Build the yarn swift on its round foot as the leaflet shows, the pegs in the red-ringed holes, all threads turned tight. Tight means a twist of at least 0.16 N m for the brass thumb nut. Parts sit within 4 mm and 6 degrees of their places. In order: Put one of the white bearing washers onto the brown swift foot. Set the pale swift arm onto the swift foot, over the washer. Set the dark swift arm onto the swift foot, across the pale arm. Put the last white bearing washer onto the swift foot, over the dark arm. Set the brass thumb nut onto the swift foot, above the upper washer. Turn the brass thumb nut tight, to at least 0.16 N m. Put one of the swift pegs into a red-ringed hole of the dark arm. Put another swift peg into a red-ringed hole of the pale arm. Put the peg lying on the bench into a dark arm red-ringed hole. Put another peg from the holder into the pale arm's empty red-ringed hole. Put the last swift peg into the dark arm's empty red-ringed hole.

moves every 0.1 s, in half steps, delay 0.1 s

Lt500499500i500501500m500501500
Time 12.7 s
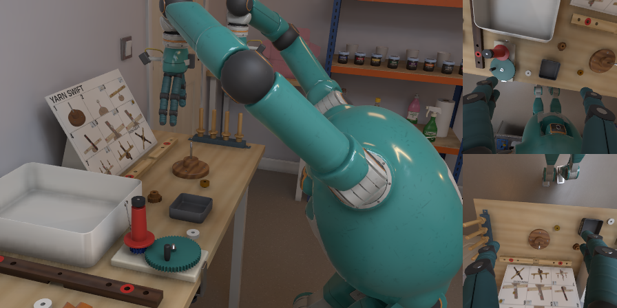C522 R508582577500600501488501401126t500425646i512574647m488574647e549551633 L473579506500600501512499599126t500575645i512426647m488426647e510545445

L504510497500506500500t500491500i500509500m500509500
L509528491498516499500t500488500i500512500m500512500
L513550482498528499500t500489500i500511500m500511500
L519570476498538499500t500492500i500511500m500511500
L521582475500542500500t500493500i500511500m500511500
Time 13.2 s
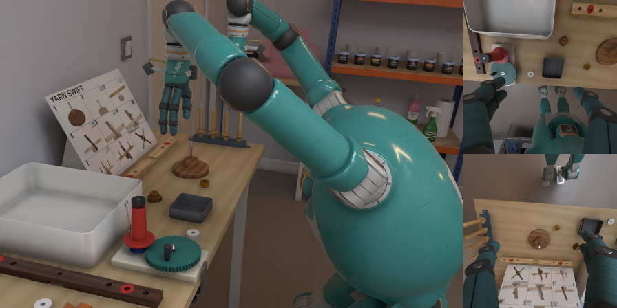C522 R508582577500600500488501401126t500425646i512574647m488574647e549551633 L475587503500600500527500596107t500563646i512439647m488439647e509547441

L524588474500544500500t500494500i500511500m500511500e499532448
L524590474500544500500t500494500i500511500m500511500
L524590474500542500500t500494500i500511500m500511500
L523588476501542498500t500493500i500511500m500511500
L521588475501542498500t500492500i500511500m500511500
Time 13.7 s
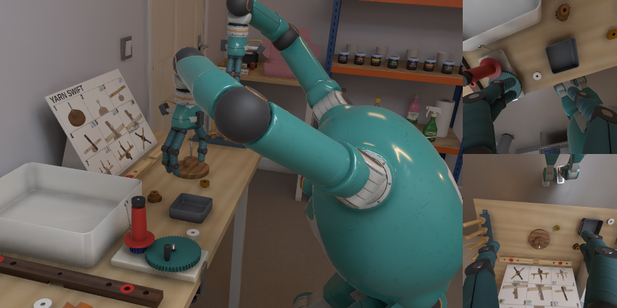C522 R508582577500600500488500401126t500425646i512574647m488574647e549551633 L481609497499600500560501580083t500554646i512454647m488454647e508557427

L520586477500540500500t500491500i500512500m500512500e500532469
L520582478500538500500t500491500i500511500m500511500e502528474
L517568484500530500500t500491500i500505500m500505500
L511550487501520498500t500490500i500504500m500504500
L505528494500510500500i500501500m500501500
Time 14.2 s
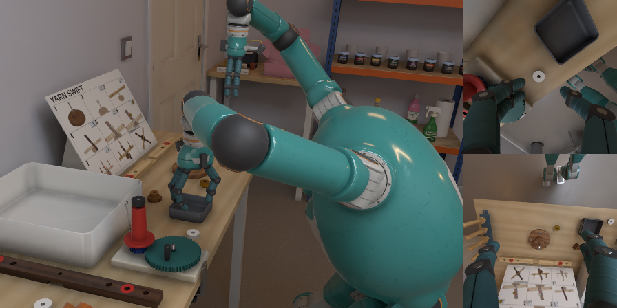C522 R508582577500600500488501401126t500425646i512574647m488574647e549552633 L487632490500600500585500553053t500540646i512469647m488469647e508566419

L502512496500504500500t500493498i500508498m500508498
Lt500496500i500501500m500501500
Lt500493499i500505499m500505499
Lt500498500i500497500m500497500
L500508500t500499500
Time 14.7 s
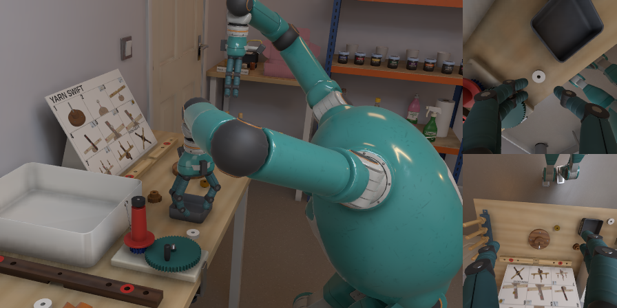C522 R508582577500600501488501401126t500425646i512574647m488574647e549551633 L487635490500600500586500550039t500530645i512474646m488474646e508567418

L500520500
L500530500
L500532500
L500532500
L500532500
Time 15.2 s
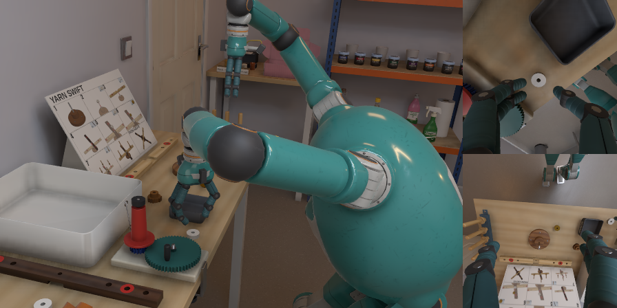C522 R508582577500600501488501401126t500425646i512574647m488574647e549551633 L487641490500600500586500551042t500530645i512471646m488471646e506570418

L500532500
L500532500e495508502
L498530499e495504506
L498528499e494510504
L501520498e496506503
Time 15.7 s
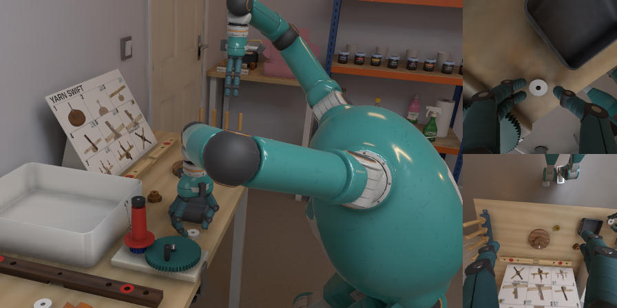C522 R508582577500600501488501401126t500425646i512574647m488574647e549551633 L487649490500600500586500551042t500530645i512471646m488471646e505572419

Le499502502
L500502500
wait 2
Lt500496500i500504500m500504500
hold
Lt500496500i500504500m500504500
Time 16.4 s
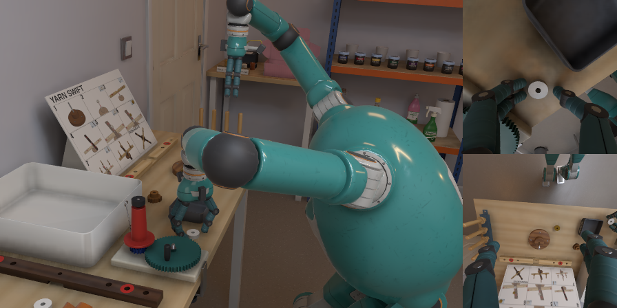C522 R508582577500600501488501401126t500425646i512574647m488574647e549551633 L487651490500600500586500551042t500530645i512471646m488471646e504573419

Lt500495500i500504500m500504500
Li500504500m500504500
Lt500495500i500504500m500504500
Lt500495500i500504500m500504500
Lt500495500i500504500m500504500
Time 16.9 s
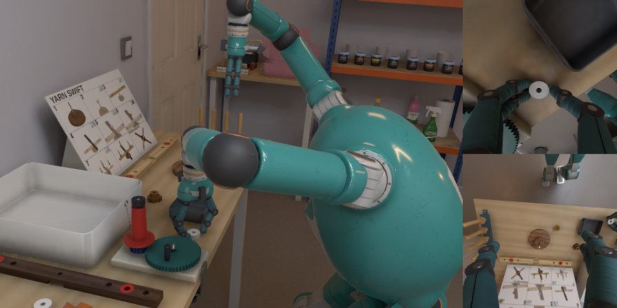C522 R508582577500600501488501401126t500425646i512574647m488574647e549551633 L487651490500600501586499551030t500525645i512478646m488478646e504573419

Lt500495500i500504500m500504500
Lt500500499i500501501m500499501
Lt500494498i500502499m500502499
Lt500489497i500506498m500506498
Lt500486496i500508497m500509497
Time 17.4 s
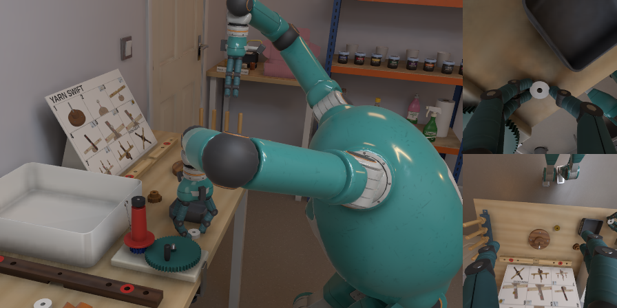C522 R508582577500600501488501401126t500425646i512574647m488574647e549551633 L487651490500600501586500551025t500522645i512480646m488480646e504573419

Li500509497m500509497
Li500510497m500510497
Lt500488496
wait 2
L500488500
L499472502
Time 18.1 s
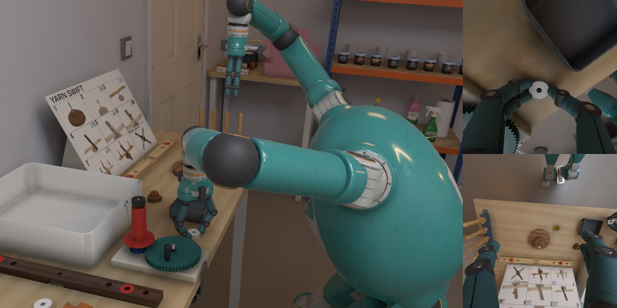C522 R508582577500600501488501401126t500425646i512574647m488574647e549551633 L487651490500600500586500551023t500521645i512481646m488481646e504573419

L501452521
L505440545
L510444576
L511458595e471470586
L512472602
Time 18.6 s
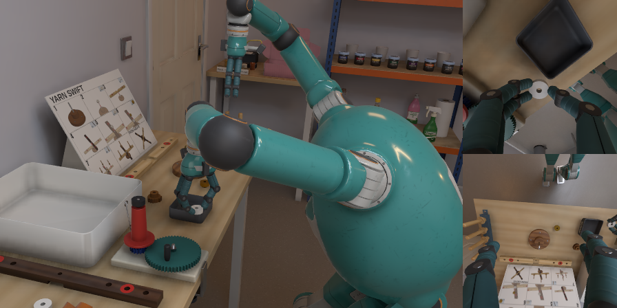C522 R508582577500600501488501401126t500425646i512574647m488574647e549551633 L488638501500600500586500550023t500521645i512481646m488481646e502568426

L513484600
L511498577500500500500
L507508550
L502508523
L501504507
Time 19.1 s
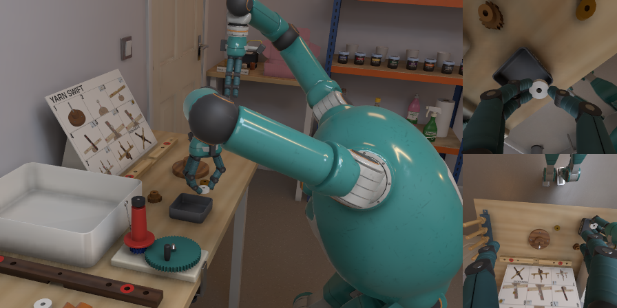C522 R508582577500600501488501401126t500425646i512574647m488574647e549551633 L491636521500600499586500551023t500521645i512481646m488481646e496566447

hold
hold
B502498498
B507492494
B513484488
B519477482
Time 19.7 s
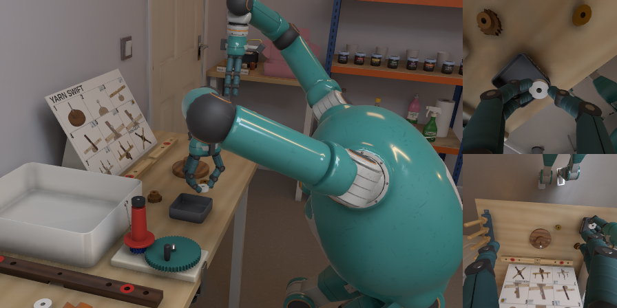C522 R508582580500600501487501401126t500425646i512574647m488574647e549551635 L490636525500600500587500550023t500521645i512481646m488481646e495566450

B524471477
B526468475
B526468475
B524471476
B520476480
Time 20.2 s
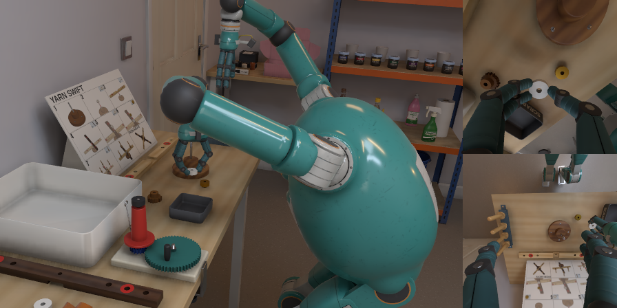C522 R503582606500600500478500402126t500425646i512574647m488574647e549551655 L480636552500600500591500542023t500521645i512481646m488481646e479566476

B515483486
B508491492
hold
hold
hold
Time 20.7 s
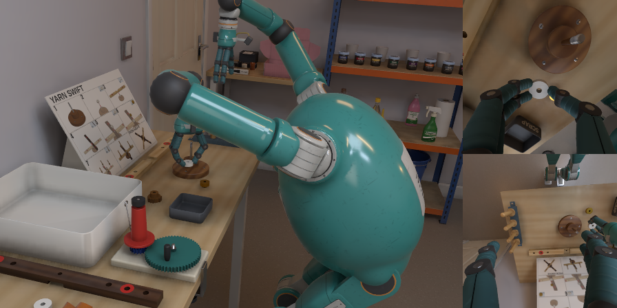C522 R501582617500600500475500403126t500425646i512574647m488574647e550551666 L477636564500600500592500538023t500521645i512481646m488481646e472566491

hold
hold
hold
hold
R501500516 L503478513500498500500
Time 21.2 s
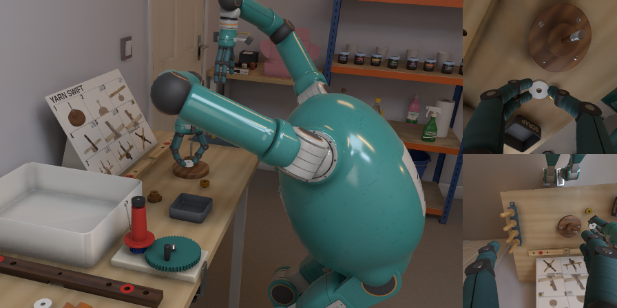C522 R502582616500600500475501403126t500425646i512574647m488574647e550551666 L477636563500600500592500538023t500521645i512481646m488481646e472566490

R501502534 L504456529500494500500
R501512556 L507436550502490501500
R501524570 L509426560500486500500
R502532579 L508428562500486500500
R501536580 L507442555500488500500
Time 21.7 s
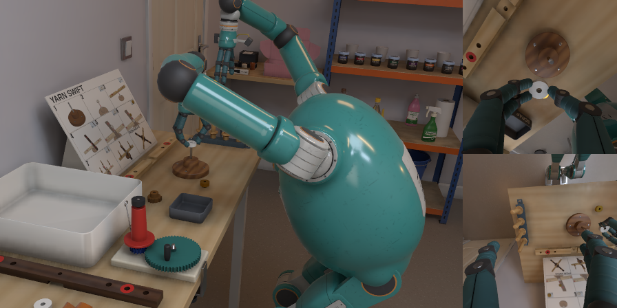C522 R502585629500600500475500403126t500425646i512574647m488574647e554556671 L479622574500600500589500546023t500521645i512481646m488481646e475561498

R501540574 L505472536500492500500e515482537
R501538565 L502498519
R499532547 L501508507
R499526529
R499514511
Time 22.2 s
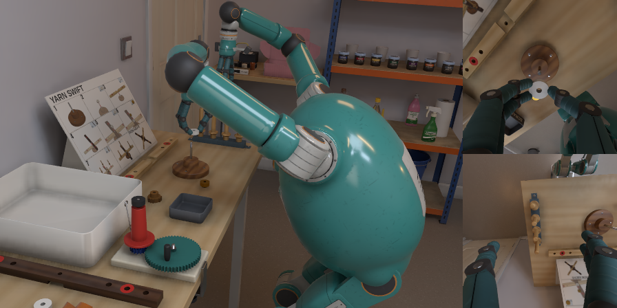C522 R502594645500600500475500403126t500425646i512574647m488574647e563565677 L480617581500600500586500550023t500521645i512481646m488481646e478557507

hold
R500500500
R500500500
hold
L497504501
L496508503
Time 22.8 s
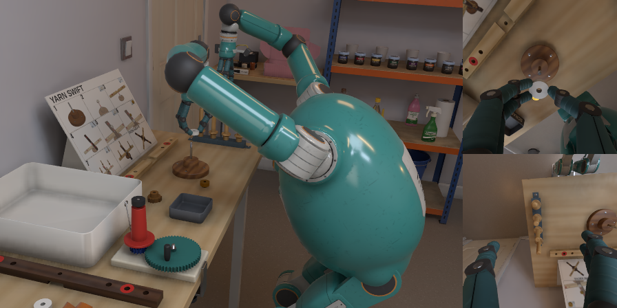C522 R502596647500600500475500403126t500425646i512574647m488574647e564566678 L480617581500600500587500550023t500521645i512481646m488481646e478558507

L497510505
L496510507
L496508507
L497508505
L496510505
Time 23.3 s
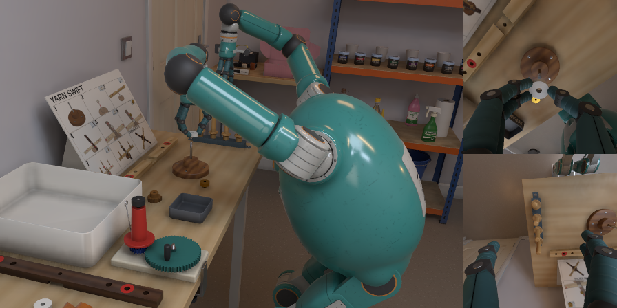C522 R502596647500600500475500403126t500425646i512574647m488574647e564566678 L479620583500600500587500550023t500521645i512481646m488481646e477559508

L496510505
L497510505
L497510505
L498510504
L498510504
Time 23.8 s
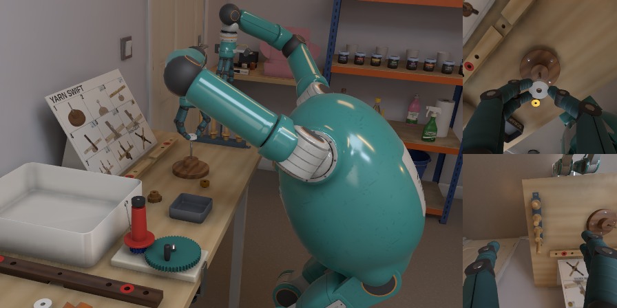C522 R502596647500600500475500403126t500425646i512574647m488574647e564566678 L478622584500600500587500550023t500521645i512481646m488481646e477560509

L499512502
L500512500
L500510500
L500510500
L500512500
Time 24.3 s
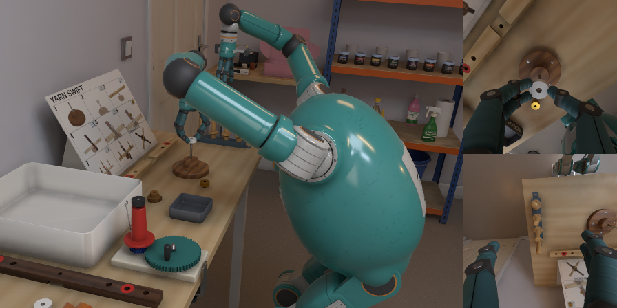C522 R502596646500600500475500403126t500425646i512574647m488574647e564566678 L478625584500600500587500550023t500521645i512481646m488481646e476562510

L500512500
L500512500
L500512500
L500512500
L500512500
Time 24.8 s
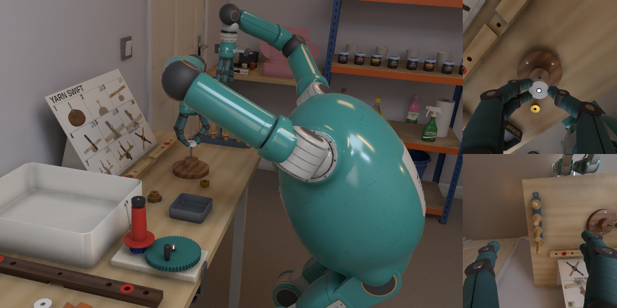C522 R502596647500600500475500403126t500425646i512574647m488574647e564566678 L478628584500600500587500550023t500521645i512481646m488481646e475563510

L500510500
L500510500
L500512500
L500512500
L500512500
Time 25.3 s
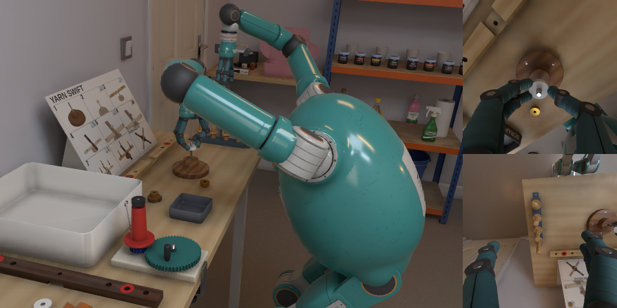C522 R502596647500600500475500403126t500425646i512574647m488574647e564566678 L478631584500600500587500550023t500521645i512481646m488481646e475565510

L500512500
L500510500
L500510500
L500512500
L500512500
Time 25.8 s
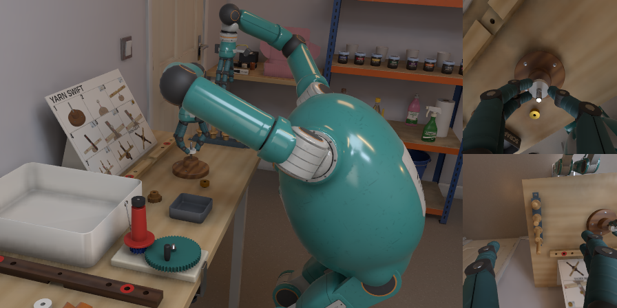C522 R502596647500600500475500403126t500425646i512574647m488574647e564566678 L478634584500600500586500550023t500521645i512481646m488481646e474566510

L500510500
L500510500
L500512500
L500512500
L500512500t500489496i500511496m500511496
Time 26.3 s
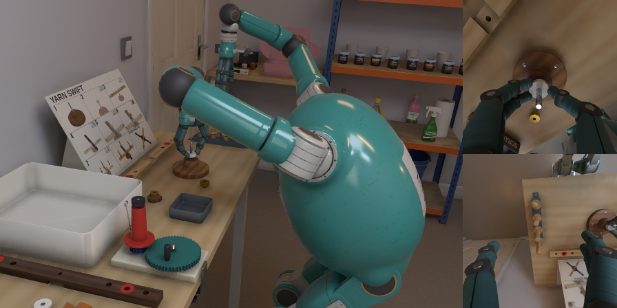C522 R502596647500600500475500403126t500425646i512574647m488574647e564566678 L478638584500600500586500550023t500521645i512481646m488481646e473568511

L500512500
hold
hold
hold
Lt500494499i500505499m500505499
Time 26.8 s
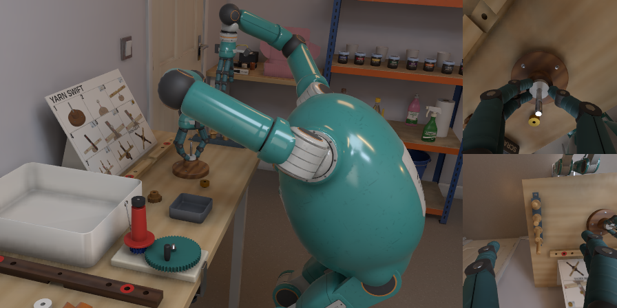C522 R502596647500600500475500403126t500425646i512574647m488574647e564566678 L478640584500600500586500550023t500521645i512481646m488481646e473569511

Lt500499500i500500501m500500501
Lt500501500i500498500m500498500
Lt500502500i500498500m500497500
Lt500504499i500497499m500497499
Lt500505500i500495500m500496500
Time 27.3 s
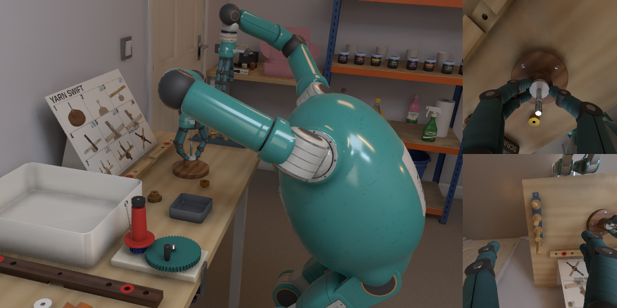C522 R502596647500600500475500403126t500425646i512574647m488574647e564566678 L478640584500600500586500550026t500523646i512480646m488479646e473569511

Lt500503500i500495500m500496500
hold
Lt500501500
Lm500499500
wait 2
R487498491499510502500t500508500i500492500m500492500 L500474500e507482499
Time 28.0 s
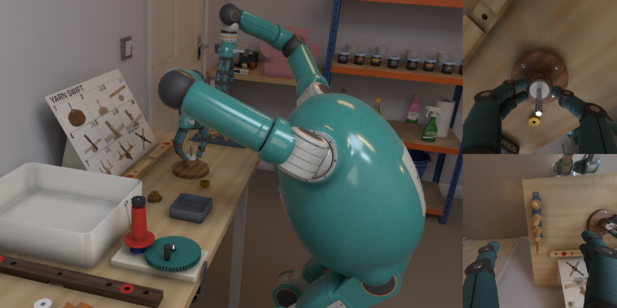C522 R502596647500600500475500403126t500425646i512574647m488574647e564566678 L478640584500600500586500550037t500528645i512474646m488474646e473569511

R472498480499522502500t500512500i500488500m500488500e479482488 L501448498e512468495
R455508465500538500500t500511500i500489500m500489500 L499432488
R438524454500550500500t500509499i500490499m500490499 L495430473
R428540447500556500500t500507500i500489500m500489500 L488430447
R426544446500558500500t500506500i500489500m500489500 L486436424
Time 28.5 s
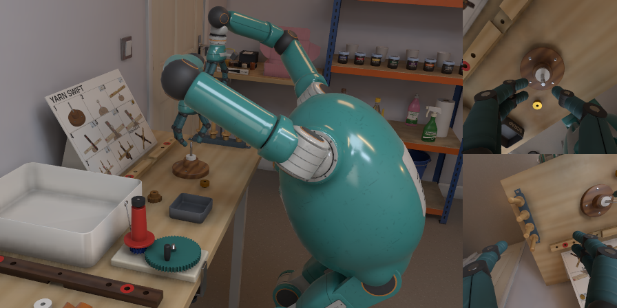C522 R491599638500600500446500416101t500440646i512558647m488558647e556562674 L477625580500600500586500550037t500528645i512474646m488474646e475562507

R428546447500558500500t500506500i500488500m500488500 L486442411
R428548447499558502500t500507500i500489500m500489500e436492462 L485450404e513480406
R430552448499556502500t500507500i500489500m500489500e438494458 L483454403e517484406
R430550448499556502500t500508500i500488500m500488500e434500457 L484456401e519490407
R432552449499556502500t500509500i500488500m500488500e435506455 L484460401e522498410
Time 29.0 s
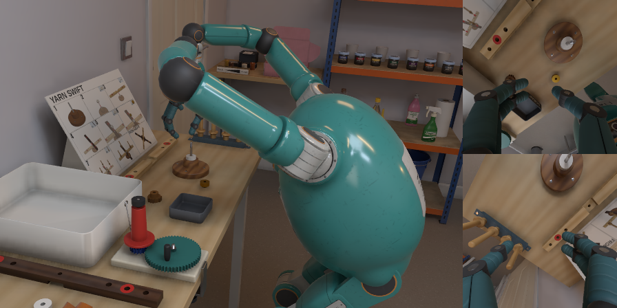C522 R472613624500600500411501455075t500449646i512541647m488541647e537560664 L473610556500600501587500550037t500528645i512474646m488474646e478556483

R431556450499556502500t500509500i500495500m500495500e435510450 L482464400e525502412
R433558451500554500500t500509500i500495500m500495500e437516447 L483466398e529508414
R434556452499552502500t500511500e440518446 L483466398e532510417
R438560454499550502500t500502499i500496499m500496499 L481470397e533514423
R444558459499544502500t500511498i500489498m500489498 L483472398e538514427
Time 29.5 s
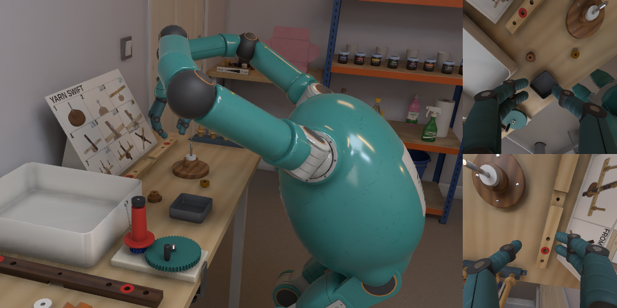C522 R455626612501600500400501499053t500462646i512532647m488532647e519563651 L468602531500600501587500550037t500528645i512474646m488474646e485558459

R460550472500532500500t500502500i500498500m500498500 L483474398
R478536485499518502500t500512498i500494499m500494499 L484476396
R490518493499508502500t500500501i500505501m500505501 L483482398
R499506497 L484490405
Rt500496501 L487502427498498499500
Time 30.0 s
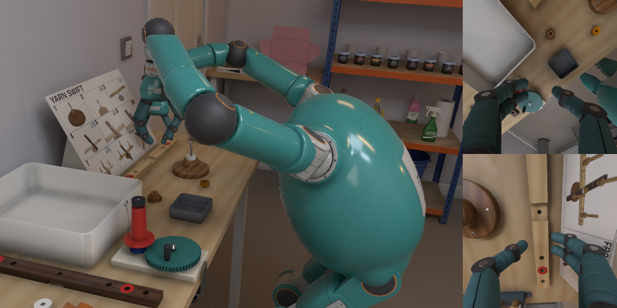C522 R446638605500600500403500525036t500472644i512526646m488526646e510569642 L463595503500600501587500550037t500528645i512474646m488474646e495563440

L492510454
L497508479
hold
hold
hold
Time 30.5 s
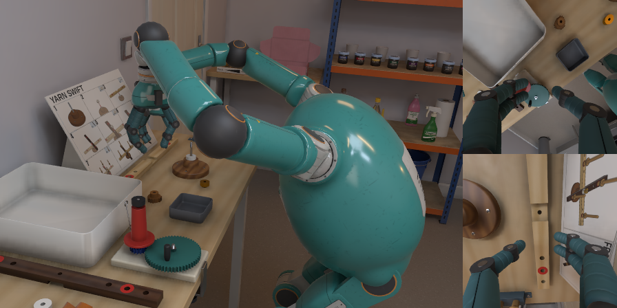C522 R446638605500600500403500525045t500468646i512530647m488530647e510569642 L461596492500600500586500551037t500528645i512474646m488474646e500567434

R499512502
R497526501
R497534501
R498532499
R498532499502500501500
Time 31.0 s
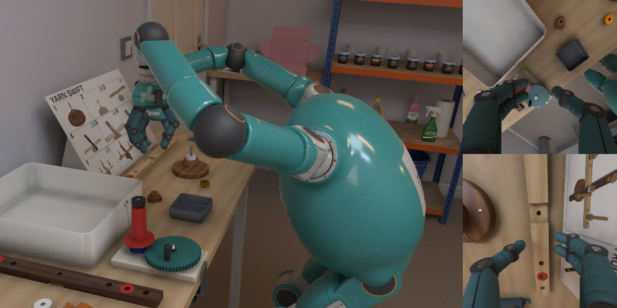C522 R445642605500600500403500525045t500468646i512530647m488530647e510571643 L461596492500600500586500551037t500528645i512474646m488474646e499567434

R500532500
R499530502
R497526501
hold
R500506500
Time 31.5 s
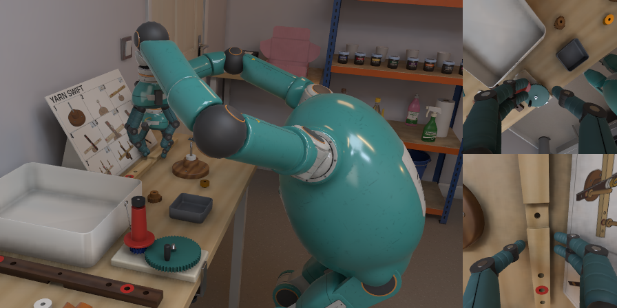C522 R445650605500600500403500525045t500468646i512530647m488530647e508575643 L461596492500600500586500551037t500528645i512474646m488474646e499567434

Re503494499
hold
R500498500
Rt500504500i500496500m500496500
Rt500505500i500495500m500495500
Rt500505500i500495500m500495500
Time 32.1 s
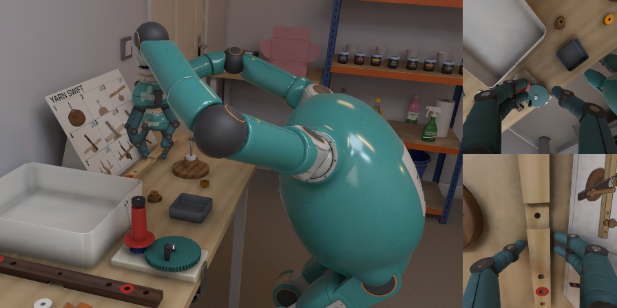C522 R445651605500600500403500525045t500468646i512530647m488530647e508575642 L461596492500600500586500551037t500528645i512474646m488474646e499567434

Rt500505500i500495500m500495500
Rt500505500i500495500m500495500
Rt500501500i500495500m500495500
Rt500501500i500499500m500499500 L498500499
Rt500512496i500492497m500492497
Rt500523491i500485494m500485494
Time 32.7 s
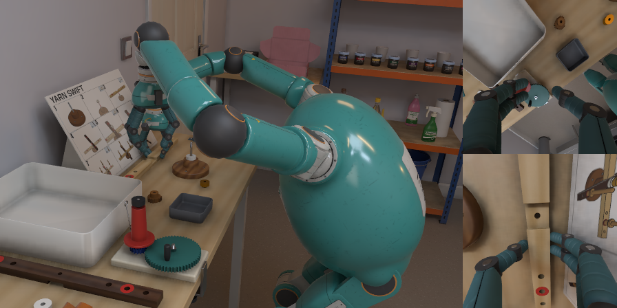C522 R445651605500600500403500525032t500474646i512523647m488523647e508575642 L461596492500600500586500551037t500528645i512474646m488474646e499567434

Rt500530487i500478492m500478492
Rt500528487i500479492
hold
Ri500478492m500478492
hold
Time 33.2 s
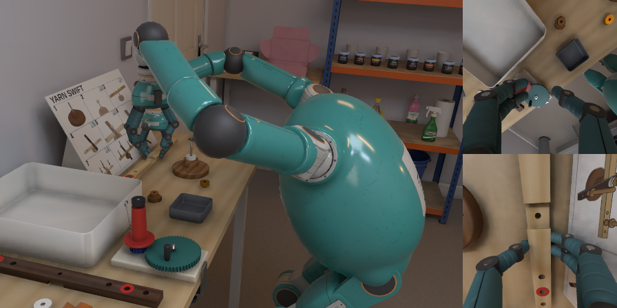C522 R445651605500600500403500525028t500477645i512522646m488522646e508575642 L461596492500600500586500551037t500528645i512474646m488474646e499567434

hold
R500476500497500501500
R501454498496498500500
R507442495496488500500
R513442486496478500500
R518446482496470500500e515474505
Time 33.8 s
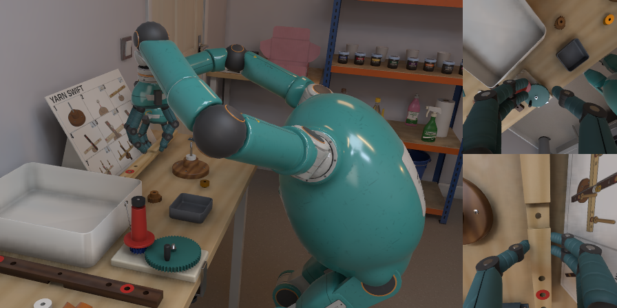C522 R446643605500600498402500521027t500477645i512522646m488522646e510572643 L461596492500600500586500551037t500528645i512474646m488474646e499567434

R520452478496466500500e513476502
R520458477496464500500e509480500
R518462477498464499500
R520464478500464500500
R520466477500464500500
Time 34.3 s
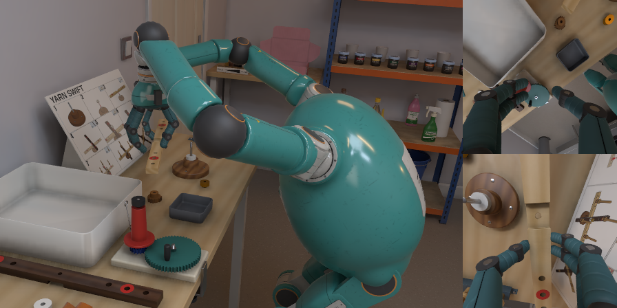C522 R450631599501600495400500490027t500477645i512522646m488522646e513566644 L461596492500600500586500551037t500528645i512474646m488474646e499567434

R520466477500464500500
R520468477498464499500
R520470477498464499500
R520472478500464500500
R520474478500466500500
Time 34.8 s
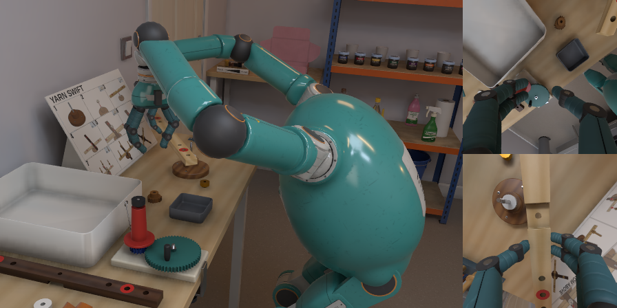C522 R456622593502600495409500458027t500477645i512522646m488522646e513564643 L461596492500600500586500551037t500528645i512474646m488474646e499567434

R520476477500466500500e501486489
R520478477498464499500e503486490
R520482478498464499500
R517490479500470500500
R514500485501476498500
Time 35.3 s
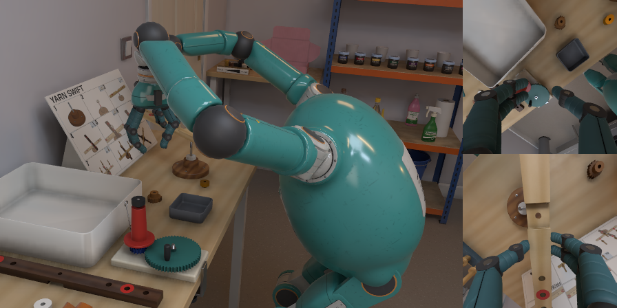C522 R461616587504600496428500430027t500477645i512522646m488522646e514561641 L461596492500600500586500551037t500528645i512474646m488474646e499567434

R509514491501484498500
R504522495
R501516498498498499500
hold
hold
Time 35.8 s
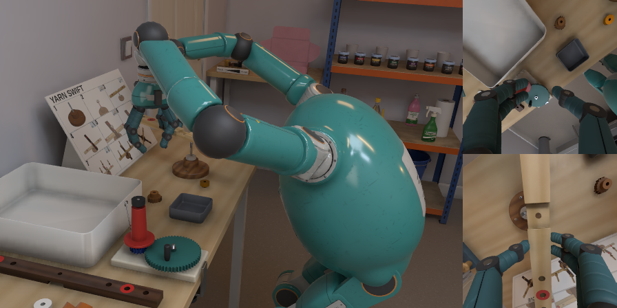C522 R463619585505600497438500422027t500477645i512522646m488522646e513562641 L461596492500600500586500551037t500528645i512474646m488474646e499567434

hold
R501500503499500502500
R505502504
R507504508498500504500
R507504508498500504500
